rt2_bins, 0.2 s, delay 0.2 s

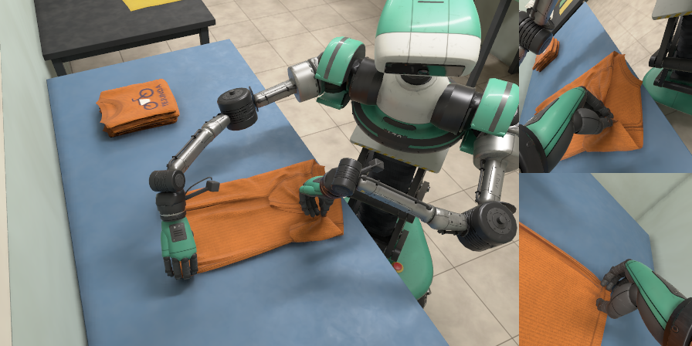R 707 -307 816, 3 -5 -100, 68 74 -2, 24, tips 14 27 124, 21 66 125, 4 66 125, -13 67 121, -28 69 110. L 420 -87 850, 8 11 -99, 52 85 13, 0, tips 15 -41 125, 22 -52 126, 4 -49 126, -12 -47 122, -28 -49 109. Base. Camera 1113 131 1753, -59 -34 -73, -50 87 0

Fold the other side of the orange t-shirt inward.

0 128 127 128 128 128 128 220 128 130 128 128 126 128 128 126 128 128 125 128 128 125 128 128 128 128 128 128 128 255 128 128 128 128 128 128 128 128 128 128 128 128 128 128 128 128 128 128
